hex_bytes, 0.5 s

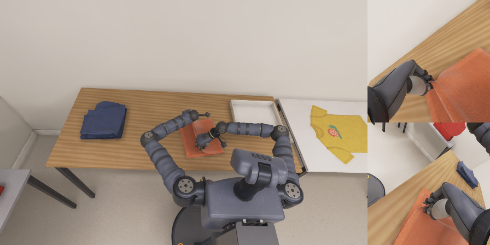R 186 1082 598, 0 100 0, -98 0 -22, 1, tips 14 34 125, 22 51 126, 1 51 126, -13 47 122, -27 49 109. L 114 1079 824, 0 100 2, 15 2 -99, 0, tips 16 -39 125, 22 -52 126, 5 -39 121, -12 -47 122, -28 -49 110. Base. Camera 1152, 5 80 60, 100 -7 0

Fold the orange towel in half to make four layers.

80993392A800800800FFF8008008008008008008008008008008008008008008006AA80B934800800800FFF800800800800800800800800800800800800800800800800800800
